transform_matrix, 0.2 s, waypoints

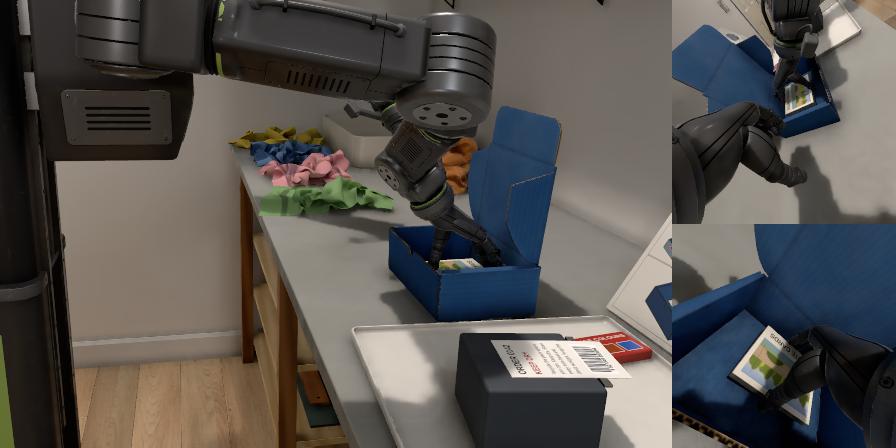R 519 5 28, 0 0 -100, 100 1 0, 81, tips 13 -2 106, 17 94 102, 3 93 104, -12 91 102, -26 93 82. L 497 180 116, 0 0 -100, -42 91 0, 61, tips 13 -3 104, 18 -76 105, 3 -76 105, -11 -76 102, -23 -78 91. Base. Camera 120 -913 390, 21 94 -28, 98 -21 3
right matrix: -0.015 1.000 -0.003 0.519 1.000 0.015 -0.001 0.005 -0.001 -0.003 -1.000 0.028; gripper: 0.081; thumb: 0.013 -0.002 0.106; index: 0.017 0.094 0.102; middle: 0.003 0.093 0.104; ring: -0.012 0.091 0.102; little: -0.026 0.093 0.082
left matrix: -0.910 -0.416 0.004 0.497 -0.416 0.910 -0.002 0.180 -0.003 -0.004 -1.000 0.116; gripper: 0.061; thumb: 0.013 -0.003 0.104; index: 0.018 -0.076 0.105; middle: 0.003 -0.076 0.105; ring: -0.011 -0.076 0.102; little: -0.023 -0.078 0.091
base: 0.000 0.000 0.000

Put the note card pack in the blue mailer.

right matrix: -0.014 1.000 -0.001 0.519 1.000 0.014 -0.003 0.004 -0.003 -0.001 -1.000 0.027; thumb: 0.013 -0.004 0.105; index: 0.017 0.095 0.102; middle: 0.003 0.094 0.104; ring: -0.012 0.093 0.101; little: -0.026 0.094 0.082
left matrix: -0.910 -0.415 0.004 0.498 -0.415 0.910 -0.001 0.180 -0.003 -0.002 -1.000 0.116; gripper: 0.060
